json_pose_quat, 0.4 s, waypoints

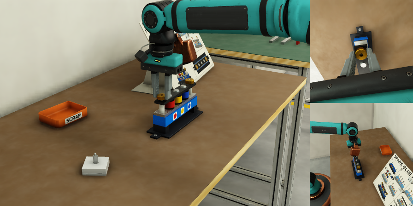R 545 -206 126, 0 0 -100, 99 -16 0, 27. Camera 205 878 573, 29 -87 -39, -95 -31 -1
{"arm": {"position": [0.545, -0.206, 0.126], "rotation": [0.000, 0.763, 0.646, -0.001], "gripper": 0.027}}

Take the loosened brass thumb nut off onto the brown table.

{"arm": {"position": [0.545, -0.207, 0.126], "rotation": [0.000, 0.342, 0.940, -0.001], "gripper": 0.000}}
